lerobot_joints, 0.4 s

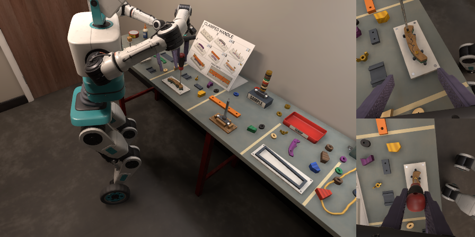R joints 114 2 -101 75 -65 87 -32, 456 41 203, 0 -1 -100, -98 -20 0, 33. L joints 73 71 -84 119 100 -54 -35, 415 178 70, 14 -56 -82, -97 -25 0, 90. Torso joints 323. Base. Camera 155 -1097 889, 19 69 -70, 98 -21 5
{"right_j1.pos": 113.6, "right_j2.pos": 2.0, "right_j3.pos": -101.0, "right_j4.pos": 75.0, "right_j5.pos": -64.7, "right_j6.pos": 87.3, "right_j7.pos": -31.7, "right_grip.pos": 26, "left_j1.pos": 73.4, "left_j2.pos": 71.4, "left_j3.pos": -83.9, "left_j4.pos": 118.8, "left_j5.pos": 100.4, "left_j6.pos": -54.0, "left_j7.pos": -35.5, "left_grip.pos": 71, "t1.pos": 322.9, "forward.pos": 0.0, "left.pos": 0.0, "turn_left.pos": 0.0}

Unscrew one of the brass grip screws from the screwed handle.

{"right_j1.pos": 109.1, "right_j2.pos": 3.4, "right_j3.pos": -95.1, "right_j4.pos": 75.8, "right_j5.pos": -70.4, "right_j6.pos": 91.1, "right_j7.pos": -81.7, "right_grip.pos": 0, "left_j1.pos": 73.5, "left_j2.pos": 71.4, "left_j3.pos": -83.9, "left_j4.pos": 118.8, "left_j5.pos": 100.5, "left_j6.pos": -54.1, "left_j7.pos": -35.5, "left_grip.pos": 71, "t1.pos": 322.7, "forward.pos": 0.0, "left.pos": 0.0, "turn_left.pos": 0.0}
